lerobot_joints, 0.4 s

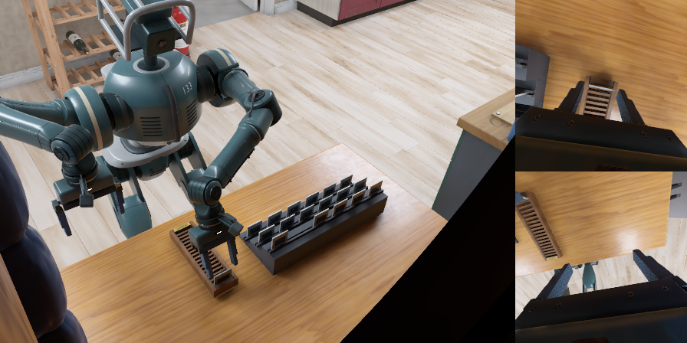R joints -19 127 33 105 -54 89 -148, 394 -326 1005, 0 0 -100, 0 -100 0, 110. L joints 104 -8 -109 61 -87 70 -109, 559 -100 849, 35 -1 -94, 0 -100 1, 59. Torso joints 253. Base. Camera 1162 -457 1772, -60 45 -66, 58 82 3
{"right_j1.pos": -19.4, "right_j2.pos": 126.8, "right_j3.pos": 33.5, "right_j4.pos": 105.1, "right_j5.pos": -54.4, "right_j6.pos": 89.3, "right_j7.pos": -148.1, "right_grip.pos": 100, "left_j1.pos": 103.9, "left_j2.pos": -8.5, "left_j3.pos": -109.0, "left_j4.pos": 61.4, "left_j5.pos": -86.6, "left_j6.pos": 70.4, "left_j7.pos": -109.5, "left_grip.pos": 54, "t1.pos": 252.5, "forward.pos": 0.0, "left.pos": 0.0, "turn_left.pos": 0.0}

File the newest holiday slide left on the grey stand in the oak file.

{"right_j1.pos": -19.4, "right_j2.pos": 126.9, "right_j3.pos": 33.5, "right_j4.pos": 105.0, "right_j5.pos": -54.3, "right_j6.pos": 89.4, "right_j7.pos": -148.1, "right_grip.pos": 100, "left_j1.pos": 111.3, "left_j2.pos": 8.4, "left_j3.pos": -108.8, "left_j4.pos": 77.3, "left_j5.pos": -84.6, "left_j6.pos": 71.8, "left_j7.pos": -112.0, "left_grip.pos": 54, "t1.pos": 251.7, "forward.pos": -0.2, "left.pos": 0.2, "turn_left.pos": 0.0}
